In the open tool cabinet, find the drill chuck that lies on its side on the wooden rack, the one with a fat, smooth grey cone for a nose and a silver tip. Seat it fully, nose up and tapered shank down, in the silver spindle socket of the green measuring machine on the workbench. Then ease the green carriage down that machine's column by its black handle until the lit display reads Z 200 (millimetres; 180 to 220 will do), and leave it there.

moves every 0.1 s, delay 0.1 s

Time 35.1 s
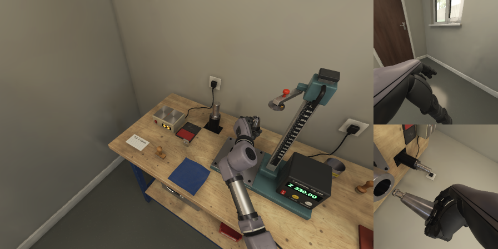C545 R570632382581517556444494583049t516513624i524580625m505573626r488543556l472540551e557647261 L419712220463582543582508556096t515512623i526395624m505394625r484394622l460398603e474645138 E484545

R499497505
R500496501500500500500
hold
Rt500545485i498472493m500485495
R501497501
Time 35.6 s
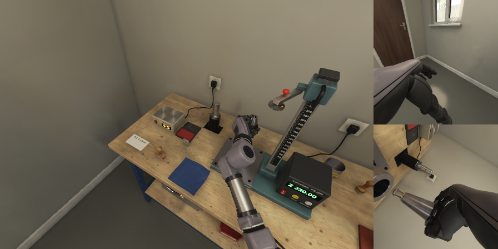C545 R570632383581516557443495582049t516513624i524580625m505573626r488543556l472540551e557646262 L419712220463582543582508556096t515512623i526395624m505394625r484394622l460398603e474645139 E484545

R502504501500500499500
R502513500499500498500
R502524500499500498500
R501528500
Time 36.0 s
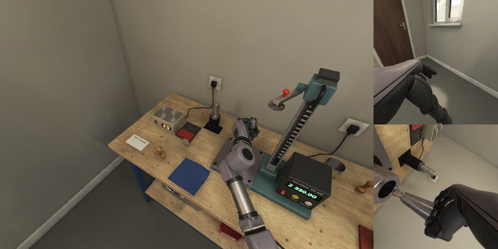C545 R571637383581515556443497582049t516513624i524580625m505573626r488543556l472540551e558647261 L419712220463582543582508556096t515512623i526395624m505394625r484394622l460398603e474645139 E484545

R501528501
R500525501
R500524502
R501523502t499545485i498472493
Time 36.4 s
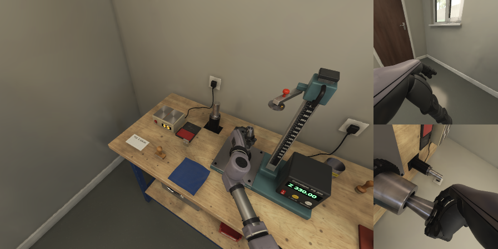C545 R571652383581514557443497582049t516513624i524580625m505573626r488543556l472540551e561649258 L419712220463582543582508556096t515512623i526395624m505394625r484394622l460398603e474645139 E484545

R501520502
R500516502
R500511502
R501507501
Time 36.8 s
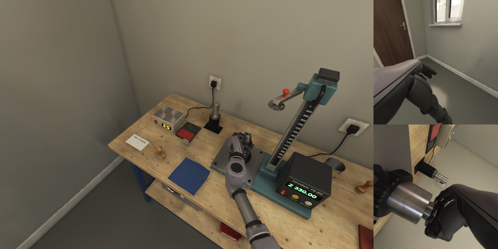C545 R571661383581514557443497582049t515513624i524580625m505573626r488543556l472540551e562649258 L419712220463582543582508556096t515512623i526395624m505394625r484394622l460398603e474645139 E484545

R501506501499500500500
R500505502
R500504502
R501502502
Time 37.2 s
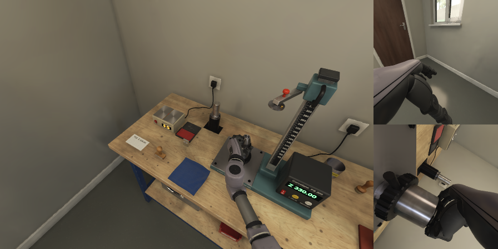C545 R571664383581514557443498582049t515513624i524580625m505573626r488543556l472540551e562648258 L419712220463582543582508556096t515512623i526395624m505394625r484394622l460398603e474645139 E484545

R501502501
hold
hold
R501503501t498524496i499486498m500492498
R501502501t501500500i500500501m500499500
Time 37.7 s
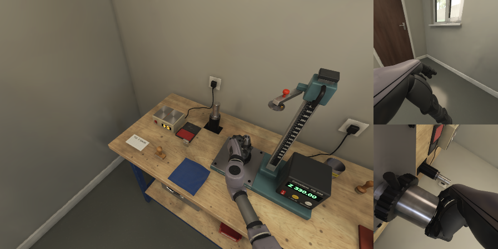C545 R571664383581514557443497582049t515512624i523580625m505573626r488543556l472540551e563648258 L419713220463582543582508556096t515512623i526395624m505394625r484394622l460398603e474645139 E484545

R501500501499500499500t500499500i500501500m500501500
Ri500501500
R500501499t499501500i500501500m500501500
R499501499t499501500i500501500m500502500
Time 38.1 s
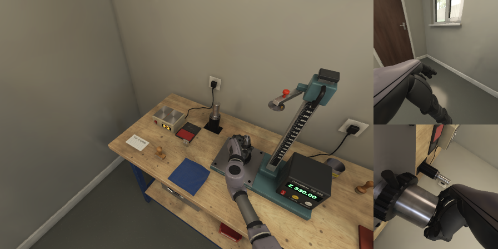C545 R571664383581514557443497582053t516509624i524581626m505574626r488543555l472540551e563648258 L419713220463582544582508556096t515512623i526395624m505394625r484394622l460398603e474645138 E484545

R498501498t500497500i500505500m500505500r500500501
R497501498t500495500i501510500m500510500r500499505l500499504
R497501498t500493500i501514499m500512500r500497507
R497500498t500493500i501512499m500512500r500498507l500499505
